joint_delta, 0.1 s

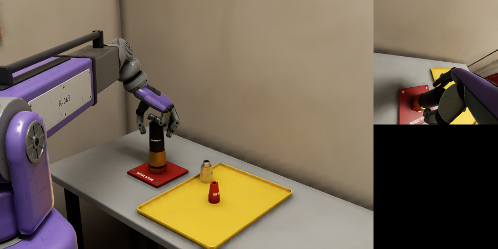R joints -42 85 161 -31 -80 83, 604 390 928, -8 6 -100, 80 -59 -10, 53, tips 16 13 122, 23 82 122, 6 81 123, -8 30 70, -18 30 63. Torso joints 700. Base. Camera -109 -682 1483, 56 73 -39, 79 -61 -1

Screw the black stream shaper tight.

R525495459560665205498t499502500i500498501m500501500r500501503l500501503 B500500500
